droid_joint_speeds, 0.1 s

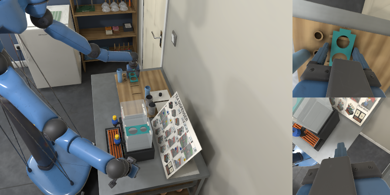R joints 23 44 48 35 -91 -87, 684 -332 200, 24 52 -82, 91 -42 0, 0. L joints 34 36 37 -13 -70 80, 505 566 25, -8 21 -98, 94 35 0, 76. Torso joints 780. Base. Camera 785 -861 1194, -8 71 -70, 99 14 3

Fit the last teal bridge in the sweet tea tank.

[0.00, 0.00, 0.00, 0.00, 0.00, 0.00, 1.00, 0.00, 0.00, 0.00, 0.00, 0.00, 0.00, 0.40, 0.000, 0.000, 0.000, 0.00]
